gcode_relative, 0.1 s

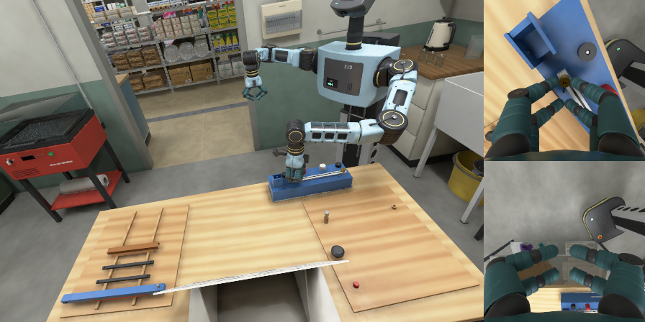R 362 -340 234, 0 0 -100, -87 50 0, 13, tips 19 -15 109, 19 14 109, -19 15 109, -19 -15 109. L 548 140 95, 0 -1 -100, -88 -47 1, 15, tips 18 16 131, 19 -15 130, -19 -8 128, -19 8 128. Base. Camera 1083 678 770, -39 -70 -60, -81 57 -14

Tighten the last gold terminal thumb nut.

T1 G91 G1 X0.0 Y0.0 Z0.0 A0.0 B0.0 C0.0 S12.5
T2 G91 G1 X-1.8 Y-3.3 Z-0.1 A0.0 B0.0 C12.4 S18.6
T2 M100 (middle) 0.0 -1.6 0.6
T2 M100 (ring) 0.0 1.1 0.6
